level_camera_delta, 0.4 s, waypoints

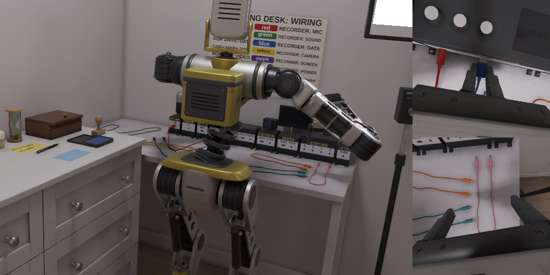R 506 463 1738, 10 88 46, 98 0 -21, 110. L 137 552 2100, 16 91 39, 92 0 -39, 18. Base. Camera 1346, 2 26 96, 100 -8 0

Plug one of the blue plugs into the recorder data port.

R500500500 L504499508500500500482 B500500500
